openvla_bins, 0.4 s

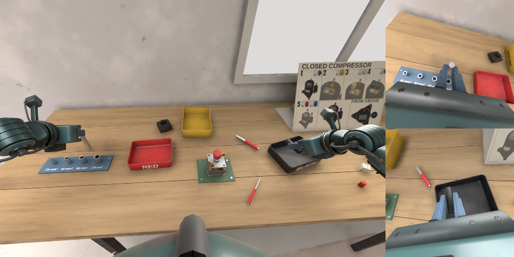R 367 60 589, -20 16 97, 95 -22 23, 17. L -374 15 533, -6 -1 100, 100 -4 6, 12. Base. Head 0 42. Camera 524, 0 -74 -67

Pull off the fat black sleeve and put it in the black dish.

130 152 148 128 127 129 2 139 141 127 133 129 129 0 128 128 128 128 128
